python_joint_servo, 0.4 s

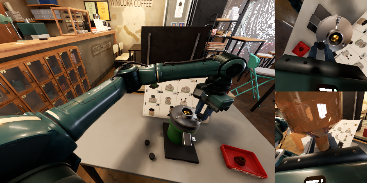R joints 92 76 -101 84 5 73 80, 478 -301 312, 17 98 1, 98 -17 0, 42. L joints 92 2 -79 72 88 -101 -158, 476 -53 219, 0 0 -100, 75 66 0, 24. Torso joints 342. Base. Head 29 35. Camera 107 42 528, 72 39 -57, 48 -88 0
right.servo_j([1.614, 1.323, -1.771, 1.458, 0.085, 1.268, 1.400])
right.gripper.move(0.042)
left.servo_j([1.598, 0.028, -1.376, 1.262, 1.539, -1.765, -2.752])
left.gripper.move(0.024)
torso.move(0.342)
base.move(0.000, 0.000, 0.000)
head.move(0.501, 0.606)

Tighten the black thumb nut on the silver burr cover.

right.servo_j([1.614, 1.323, -1.771, 1.459, 0.086, 1.268, 1.400])
right.gripper.move(0.032)
left.servo_j([1.597, 0.028, -1.374, 1.262, 1.536, -1.767, -2.887])
left.gripper.move(0.015)
head.move(0.499, 0.605)
